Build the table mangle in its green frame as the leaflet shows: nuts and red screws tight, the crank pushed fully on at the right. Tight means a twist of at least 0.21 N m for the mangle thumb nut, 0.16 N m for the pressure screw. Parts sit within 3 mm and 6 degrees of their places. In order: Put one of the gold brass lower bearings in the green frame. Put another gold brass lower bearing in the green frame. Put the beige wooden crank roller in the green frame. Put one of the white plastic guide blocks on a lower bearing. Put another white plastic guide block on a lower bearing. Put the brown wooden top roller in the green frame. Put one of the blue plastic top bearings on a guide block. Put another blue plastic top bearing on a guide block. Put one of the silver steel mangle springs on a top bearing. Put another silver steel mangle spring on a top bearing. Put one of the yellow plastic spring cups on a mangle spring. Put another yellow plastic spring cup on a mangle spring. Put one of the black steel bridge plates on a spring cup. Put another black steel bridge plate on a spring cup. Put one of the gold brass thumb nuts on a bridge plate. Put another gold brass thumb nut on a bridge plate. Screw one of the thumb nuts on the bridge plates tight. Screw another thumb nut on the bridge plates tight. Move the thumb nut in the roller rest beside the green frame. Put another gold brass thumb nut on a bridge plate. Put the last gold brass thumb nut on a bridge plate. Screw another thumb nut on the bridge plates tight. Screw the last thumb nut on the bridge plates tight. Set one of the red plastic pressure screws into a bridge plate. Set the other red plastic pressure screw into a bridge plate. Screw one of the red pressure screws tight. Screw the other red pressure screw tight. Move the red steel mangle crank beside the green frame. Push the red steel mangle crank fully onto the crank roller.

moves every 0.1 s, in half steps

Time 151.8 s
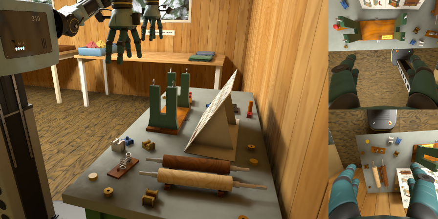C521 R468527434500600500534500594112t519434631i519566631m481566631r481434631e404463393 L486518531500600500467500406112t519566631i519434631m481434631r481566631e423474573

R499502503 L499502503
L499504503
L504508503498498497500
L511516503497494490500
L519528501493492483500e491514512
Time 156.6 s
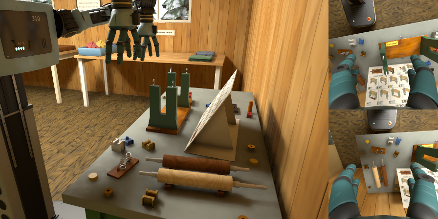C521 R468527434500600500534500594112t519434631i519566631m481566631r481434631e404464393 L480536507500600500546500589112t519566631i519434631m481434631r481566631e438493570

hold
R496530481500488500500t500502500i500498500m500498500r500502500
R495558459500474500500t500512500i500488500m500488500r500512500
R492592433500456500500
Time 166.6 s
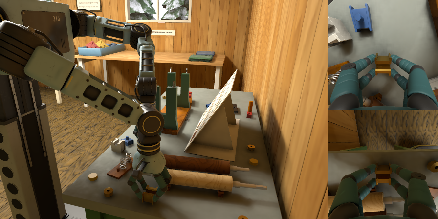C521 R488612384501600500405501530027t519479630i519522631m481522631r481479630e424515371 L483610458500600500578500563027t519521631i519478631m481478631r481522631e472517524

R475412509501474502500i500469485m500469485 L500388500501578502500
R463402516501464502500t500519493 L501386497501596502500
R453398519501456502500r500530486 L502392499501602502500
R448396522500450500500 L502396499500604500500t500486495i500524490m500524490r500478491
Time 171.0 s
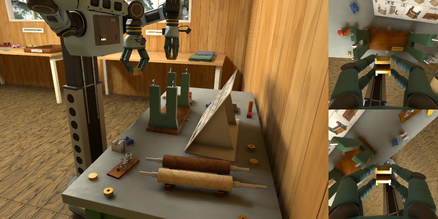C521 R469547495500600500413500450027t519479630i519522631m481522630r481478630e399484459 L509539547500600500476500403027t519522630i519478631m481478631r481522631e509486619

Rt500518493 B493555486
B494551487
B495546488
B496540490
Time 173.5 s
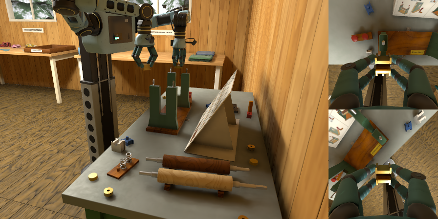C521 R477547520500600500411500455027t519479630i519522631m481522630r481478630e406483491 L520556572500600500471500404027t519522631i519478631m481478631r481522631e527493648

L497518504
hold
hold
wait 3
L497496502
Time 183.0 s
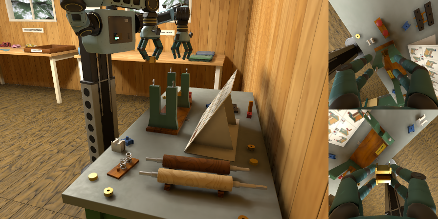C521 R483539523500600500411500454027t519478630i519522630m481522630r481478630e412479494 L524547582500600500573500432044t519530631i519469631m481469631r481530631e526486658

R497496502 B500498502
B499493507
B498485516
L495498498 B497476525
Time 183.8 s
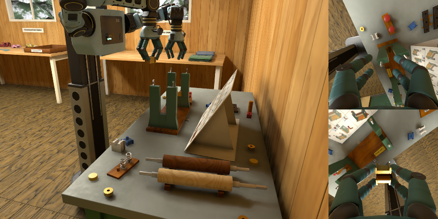C521 R483539517500600500420500440027t519478630i519522630m481522630r481478630e417479479 L515547581500600500582500443044t519530631i519469631m481469631r481530631e508486657

B495442558
B495439562
B495436565
B494433566
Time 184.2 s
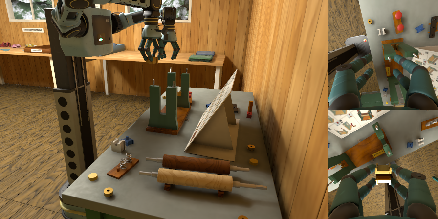C521 R485538513500600500430500428027t519478630i519522630m481522630r481478630e426479461 L506547581500600499590500457044t519530631i519469631m481469631r481530631e484486652

B494432568
B494432567
B494433566
B495437564
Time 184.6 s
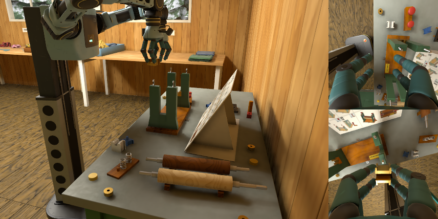C521 R488539502500600500445501416027t519478630i519522630m481522630r481478630e439480442 L494546574500600500597500476044t519530631i519469631m481469631r481530631e460486641

B495441561
B495445556
B495450550
B496456544
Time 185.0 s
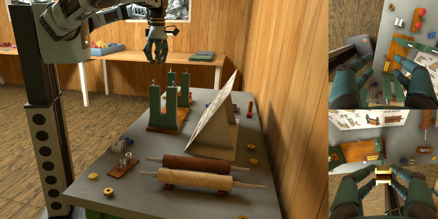C521 R493539497500600500462500408027t519478630i519522630m481522630r481478630e454480430 L486547568500600500600500494044t519530631i519469631m481469631r481530631e440486629

R494498501500500500500m500469484r500531485 B496463537
B496471530
B497480521
B499488512
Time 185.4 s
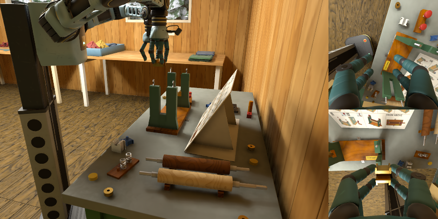C521 R494538495500600500469500405027t519478630i519522630m481521630r481478630e463479425 L482546566500600500600500502044t519530631i519469631m481469631r481530631e430486622

hold
hold
hold
hold
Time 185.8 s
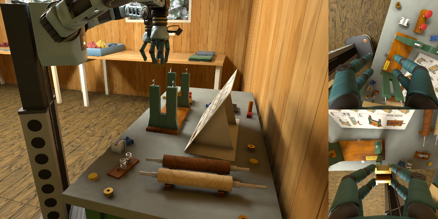C521 R494538496500600500469500405027t519478630i519522630m481521630r481478630e464479424 L482547566500600500600500502044t519530631i519469631m481469631r481530631e430486622

hold
hold
hold
hold
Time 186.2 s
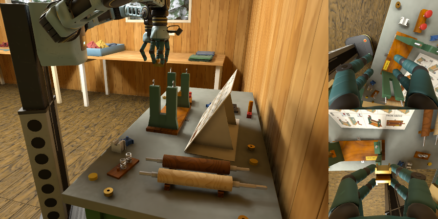C521 R494538495500600500469500405027t519478630i519522630m481521630r481478630e464479424 L482546566500600500600500502044t519530631i519469631m481469631r481530631e430486621

R504524507
R512548514500498500500
R518574520
R519586521
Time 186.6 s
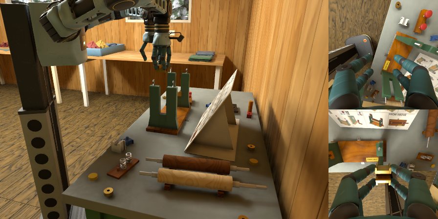C521 R496545497500600500470500405027t519478630i519522630m481521630r481478630e466481426 L482547566500600500600500502044t519530631i519469631m481469631r481530631e430486621

R512586516502498499500
R505576509
R500550500
hold
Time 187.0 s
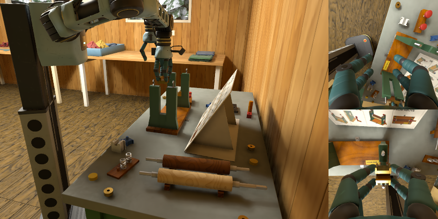C521 R498558500500600500471500404027t519478630i519522630m481521630r481478630e470486430 L482547566500600500600500502044t519530631i519469631m481469631r481530631e430486621

hold
R496502497
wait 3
R498500497
R499502494
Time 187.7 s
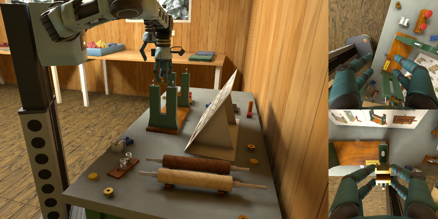C521 R498559500500600501471501404027t519478630i519522630m481521630r481478630e470487429 L482547566500600500600500502044t519530631i519469631m481469631r481530631e430486621

hold
hold
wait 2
R497506499
R497514499
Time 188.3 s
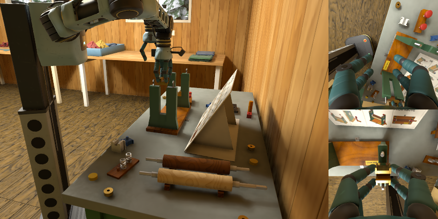C521 R498559499500600501471501404027t519478630i519522630m481521630r481478630e469487429 L482547566500600500600500502044t519530631i519469631m481469631r481530631e430486621

R497522499
R499530498e508506514
R499544498
R498556497
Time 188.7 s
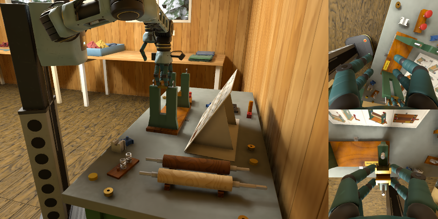C521 R498564500500600500471500404027t519478630i519522630m481521630r481478630e470488430 L482547566500600500600500502044t519530631i519469631m481469631r481530631e430486621

R496562497
R496560497
R496542497
hold
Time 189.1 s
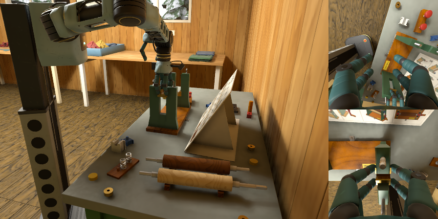C521 R498574500500600500471500404027t519478630i519522630m481521630r481478630e472492432 L482547566500600500600500502044t519530631i519469631m481469631r481530631e430486621

R498508497
hold
hold
hold
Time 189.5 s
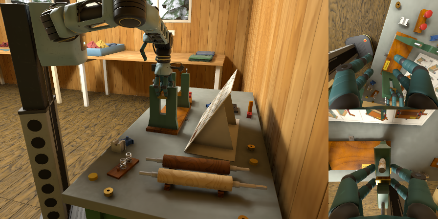C521 R498575500500600500471500404027t519478630i519522630m481521630r481478630e472492432 L482547566500600500600500502044t519530631i519469631m481469631r481530631e430486621

Rt500491500i500511500m500493502r500507502
Rt500486500i500512500
Rt500482499
Rt500491500i500510500
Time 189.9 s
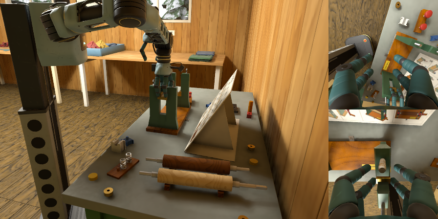C521 R498575500500600500471501404051t519464630i519531630m481523634r481477634e472492432 L482547566500600500600500502044t519530631i519469631m481469631r481530631e430486621

Rt500503500i500501500m500492499r500508499
Rt500509501i500497500m500492500r500508500
hold
hold
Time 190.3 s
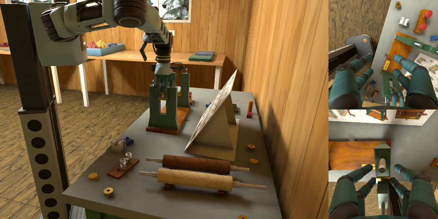C521 R498575500500600500471501404043t519471630i519530630m481523635r481477635e472492432 L482547566500600500600500502044t519530631i519469631m481469631r481530631e430486621

hold
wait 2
R495498498497500490500
R493496499492500477500
R488496500486500459500
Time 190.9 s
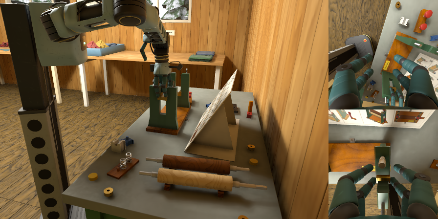C521 R498574500508600498471500404042t519472630i519530630m481523636r481477636e472491432 L482547566500600500600500502044t519530631i519469631m481469631r481530631e430486621

R487496501483500445500
R483496503480500436500
R481496504479500429500e515470576
R481498504478500425500e519482599
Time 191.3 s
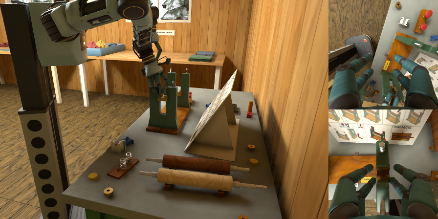C521 R497574500538591488471499404042t519472630i519530630m481522636r481477636e473486439 L482547566500600500600500502044t519530631i519469631m481469631r481530631e430486621

R481500504478500425500e520498617
R481502504480500428500e519516623
R483504503483500436500e512530619
R486508503486500451500
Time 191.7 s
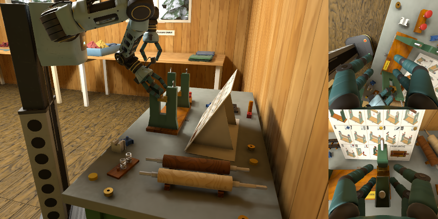C521 R495573500574563477471500404042t519472630i519530630m481522636r481477636e476487458 L482547566500600500600500502044t519530631i519469631m481469631r481530631e430486621

R489514501490500466500
R493526499494500481500
R495540498
R496554497
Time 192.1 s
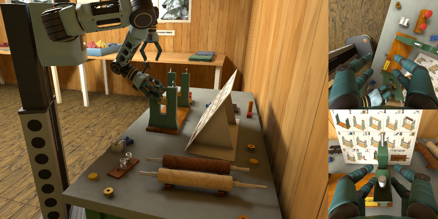C521 R494578501581553475471500404042t519472630i519530630m481522636r481477636e477493468 L482547566500600500600500502044t519530631i519469631m481469631r481530631e430486621

R496560497
R496558497
R496552497
R496542497
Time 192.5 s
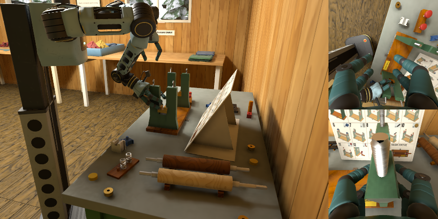C521 R494587501581553475471500404042t519472630i519530630m481522636r481477636e477501472 L482547566500600500600500502044t519530631i519469631m481469631r481530631e430486621

R496532497
hold
hold
hold
hold
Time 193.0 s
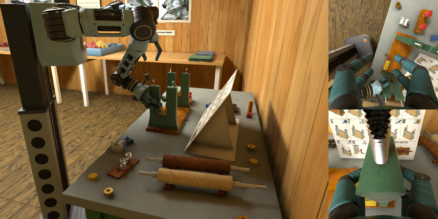C521 R494590501581553475471500404042t519472630i519530630m481522636r481477636e477504473 L482547566500600500600500502044t519530631i519469631m481469631r481530631e430486621

hold
Rm500496499r500504499
Rm500499500r500499500
Rt500498500i500502500m500502500r500498500
Rt500495500i500505500m500504499r500496499
Rt500489500i500511500m500513497r500488497
Rt500488500i500513500m500521495r500480495
Rt500493500i500507500m500515496r500486496
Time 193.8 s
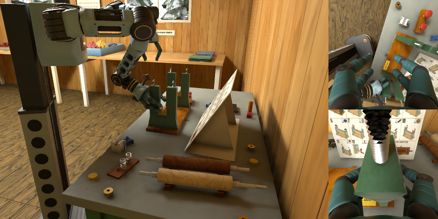C521 R494590501581553475471500404059t519463631i519538630m481533634r481467634e477504473 L482547566500600500600500502044t519530631i519469631m481469631r481530631e430486621

Rt500499500i500500501m500507497r500494497
Rm500500499
Rm500498500r500502500
R499500498i500499500
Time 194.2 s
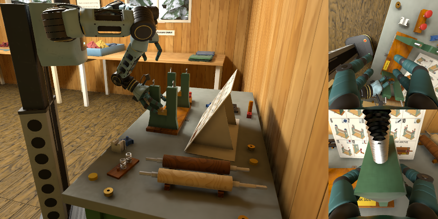C521 R494590501581553475471500404061t519461631i519538631m481539631r481461631e477504473 L482547566500600500600500502044t519530631i519469631m481469631r481530631e430486621

Rr500501500
R499482498m500499500r500501500
R498454497
R499428498502500503500
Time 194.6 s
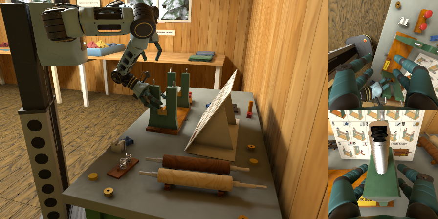C521 R494586501581553475471500404060t519461631i519538631m481538631r481461631e477501472 L482547566500600500600500502044t519530631i519469631m481469631r481530631e430486621

R501418497503500510500
R506428494507500528500
R513448490514500554500
R519468489524502579500
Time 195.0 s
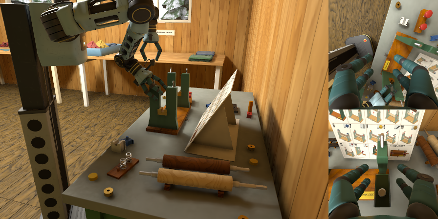C521 R495575500569569478471499404060t519461631i519538631m481538631r481461631e477489460 L482547566500600500600500502044t519530631i519469631m481469631r481530631e430486621

R520482491530500593500
R521486493534500600500
R520486495534500598500
R520470498533500583500
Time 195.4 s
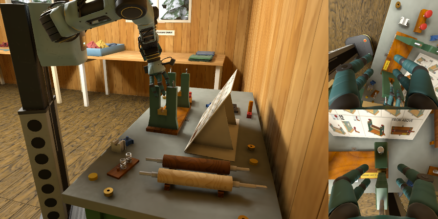C521 R497573499520598492471498404060t519461631i519538631m481538631r481461631e472486437 L482546566500600500600500502044t519530631i519469631m481469631r481530631e430486621

R513448499523500558500
R506420499514500533500
R501396497e484464488
R501388486
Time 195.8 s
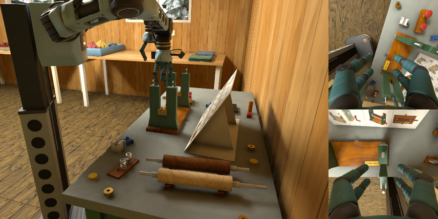C521 R498559500500600500471501404060t519461631i519538631m481538631r481461631e470486430 L482547566500600500600500502044t519530631i519469631m481469631r481530631e430486621

R505394465
R514426430500498500500
R521468391
R527512361498496501500
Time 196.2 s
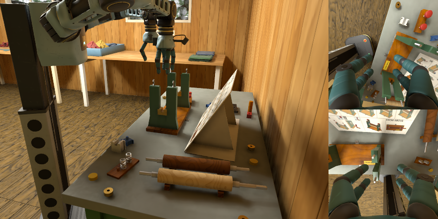C521 R501547488500600501472501404060t519461631i519538631m481538631r481461631e464483422 L482547566500600500600500502044t519530631i519469631m481469631r481530631e430486621

R531544347498496501500
R531564347e451546429
R530576350497496499500e452544440
R528582351497496499500
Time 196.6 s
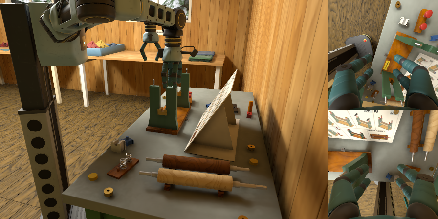C521 R507557463500600502474502403060t519461631i519538631m481538631r481461631e455490408 L482547566500600500600500502044t519530631i519469631m481469631r481530631e430486622

R528584351497496499500
R527586349497496499500
R529584348497496499500
R527586349496496500500
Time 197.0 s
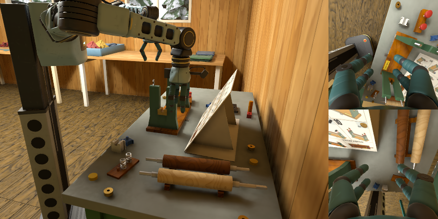C521 R511568442500600502477502403060t519461631i519538631m481538631r481461631e447498401 L482547566500600500600500502044t519530631i519469631m481469631r481530631e430486622

R528586351496496500500
R528586351497496499500e501530497
R529588353496496497500
R527590356496496497500
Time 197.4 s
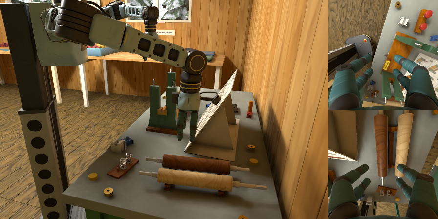C521 R517584415499600501479501402060t519461631i519538631m481538631r481461631e446503400 L482547566500600500600500502044t519530631i519469631m481469631r481530631e430487622

R524592367
R518592393
R512588431496498497500
R504572463
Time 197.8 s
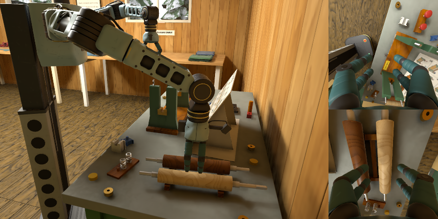C521 R521599399499600501480501402060t519461631i519538631m481538631r481461631e452508404 L482547566500600500600500502044t519530631i519469631m481469631r481530631e430487622

R500546484
hold
R498508497499500498500
hold
hold
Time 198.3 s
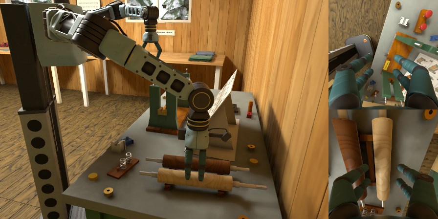C521 R521602398500600500481500402060t519461631i519538631m481538631r481461631e454511405 L482547566500600500600500502044t519530631i519469631m481469631r481530631e430487622

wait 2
R497506499
R496514500
R496528500
R497540499
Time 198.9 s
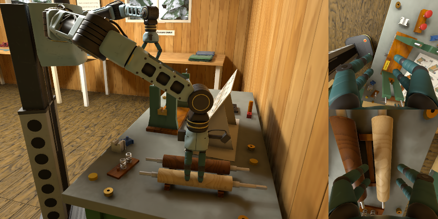C521 R521604398500600500481500402060t519461631i519538631m481538631r481461631e454512406 L482547566500600500600500502044t519530631i519469631m481469631r481530631e430487622

R497548499
R497548499
R497534499
hold
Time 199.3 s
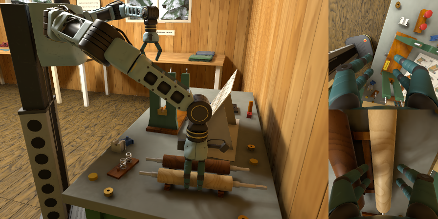C521 R521612398500600500481500402060t519461631i519538631m481538631r481461631e456516409 L482547566500600500600500502044t519530631i519469631m481469631r481530631e430487622

hold
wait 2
R499502498
Rt500512501i500488500m500488500r500512500
hold
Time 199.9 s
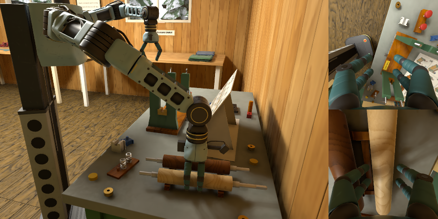C521 R521612398500600500481500402051t519467631i519534631m481534631r481466631e457516409 L482547566500600500600500502044t519530631i519469631m481469631r481530631e430487622

R497502499t500512500i500488500m500488500r500512500
Rt500508498i500488497m500488497r500513497
Rt500516495i500476492m500476492r500524492
Rt500519493i500470489m500470489r500529489
R499486498t500518494i500472490m500472490r500527490
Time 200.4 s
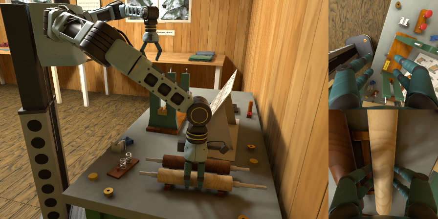C521 R521613398500600500481500402038t519473631i519527631m481527631r481473631e457516409 L482547566500600500600500502044t519530631i519469631m481469631r481530631e430487622

R499456498m500473490
R499420498502504499500t500517495i500473490
R497390499502510499500r500526491
R498366508502518499500
